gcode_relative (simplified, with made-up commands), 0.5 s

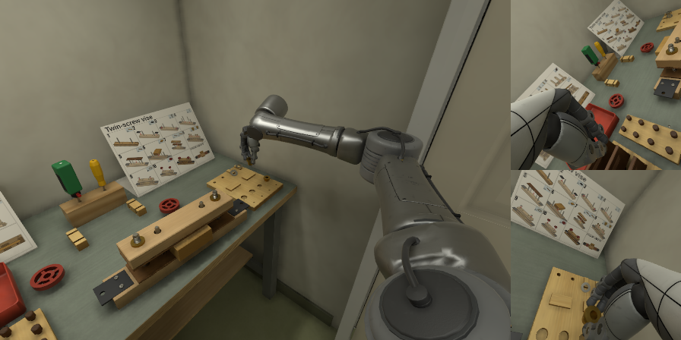R 745 -556 980, 0 0 -100, 99 -17 0, 22, tips 15 30 134, 25 68 136, 7 69 135, -12 47 60. L 573 239 1053, 0 0 -100, -94 34 0, 0, tips 18 -45 134, 26 -55 135, 6 -53 135, -11 -45 65. Base. Head -40 31. Camera 124 -59 1418, 65 -55 -52, -64 -76 0

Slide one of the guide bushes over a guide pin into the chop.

T1 G91 G1 X-23.8 Y104.9 Z39.1 A-0.3 B0.1 C12.4 S7.0
T1 M100 (middle) 0.1 -1.6 -0.8
